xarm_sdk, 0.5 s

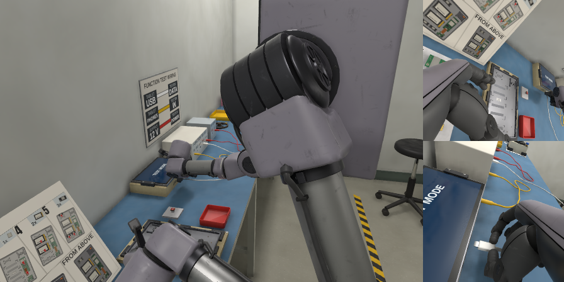R 577 -397 838, 30 -2 -95, -5 -100 0, 1, tips 15 35 108, 22 56 110, 5 45 62, -12 43 55, -28 41 51. L 311 121 985, 4 -97 -23, -81 -17 57, 96, tips 15 12 123, 26 -105 124, 5 -106 125, -16 -106 122, -40 -102 103. Base. Camera -52 571 1440, 42 -84 -35, -90 -44 -3
right.set_servo_cartesian([576.7, -396.7, 837.8, 179.9, -17.3, -2.9])
right.set_gripper_position(9)
right.move_thumb(15.3, 34.6, 108.3)
right.move_index(21.7, 56.4, 109.7)
right.move_middle(5.0, 44.8, 62.1)
right.move_ring(-11.8, 43.1, 55.0)
right.move_little(-27.8, 40.6, 50.9)
left.set_servo_cartesian([310.7, 120.8, 985.0, 112.1, -52.2, -15.4])
left.set_gripper_position(850)
left.move_thumb(15.1, 12.0, 123.1)
left.move_index(25.9, -105.4, 124.4)
left.move_middle(5.0, -106.2, 125.3)
left.move_ring(-16.1, -106.3, 121.7)
left.move_little(-39.7, -102.0, 103.2)
base.move(0.0, 0.0, 0.0)

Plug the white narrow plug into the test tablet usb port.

right.set_servo_cartesian([586.9, -394.8, 838.7, 179.9, -17.3, -2.9])
right.set_gripper_position(0)
right.move_thumb(17.5, 44.8, 104.2)
right.move_index(20.7, 45.4, 102.7)
right.move_middle(5.0, 44.8, 62.0)
right.move_ring(-11.6, 42.6, 55.4)
right.move_little(-27.6, 40.6, 50.4)
left.set_servo_cartesian([311.0, 120.8, 985.1, 112.1, -52.2, -15.4])
left.move_thumb(15.0, 12.0, 123.1)
base.move(0.0, -0.1, 0.0)
